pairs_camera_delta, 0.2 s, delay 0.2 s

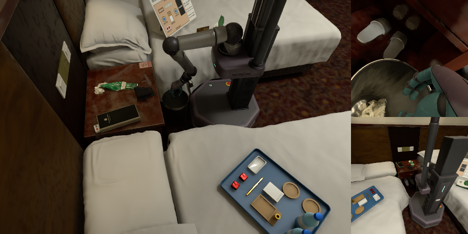R 7 -170 1664, 1 60 80, -98 17 -11, 26, tips 15 27 125, 24 67 125, 6 68 126, -10 40 66, -21 39 60. Base. Camera 1546, -1 -59 -80

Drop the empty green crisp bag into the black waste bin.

position x=-2 y=-51 z=-70 rotation rx=-0.1 ry=-0.1 rz=-0.1 thumb thumb_x=+0 thumb_y=+0 thumb_z=+0 index index_x=+0 index_y=+1 index_z=+0 middle middle_x=+0 middle_y=+0 middle_z=+0 ring ring_x=+0 ring_y=+0 ring_z=+0 little little_x=+0 little_y=+0 little_z=+0
